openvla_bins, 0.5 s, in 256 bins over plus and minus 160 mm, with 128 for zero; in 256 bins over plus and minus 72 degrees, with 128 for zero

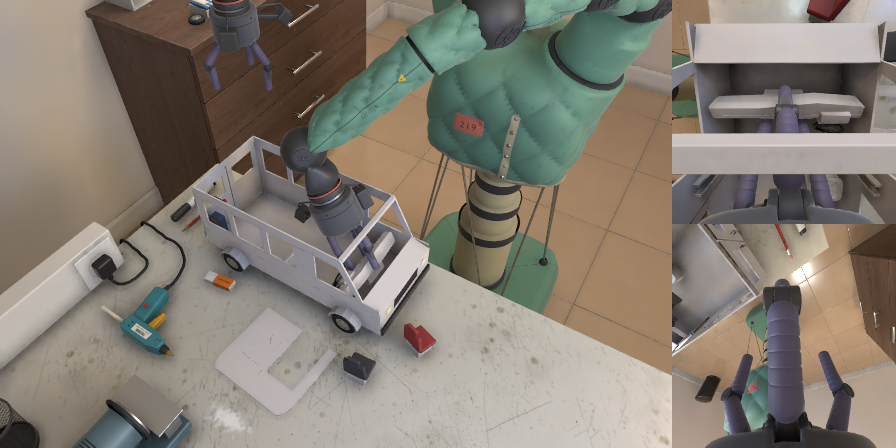R -174 -277 1071, 4 67 74, -83 -39 40, 102. L 51 69 1013, 42 78 47, -16 57 -80, 35. Camera 874, -4 -67 -74

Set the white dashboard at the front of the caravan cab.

128 128 128 128 128 128 255 131 134 132 128 129 127 114
